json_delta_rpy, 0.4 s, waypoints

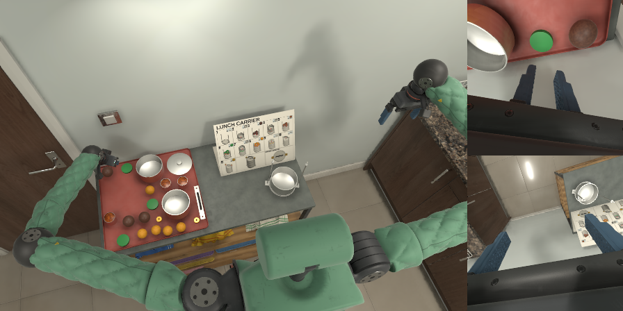R 473 -508 694, 0 0 -100, 0 100 0, 110. L 840 572 154, 33 -19 -93, 47 88 -1, 28. Base. Camera -71 227 1611, 49 -14 -86, -23 -97 3

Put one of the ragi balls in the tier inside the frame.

{"right": {"position": {"x": 0.2, "y": 0.5, "z": 0.1}}, "left": {"position": {"x": 21.9, "y": 61.0, "z": -46.7}, "rotation": {"roll": -0.9, "pitch": -2.3, "yaw": 8.1}}, "base": {"forward": 0.1, "left": 0.0, "turn_left": 0.0}}
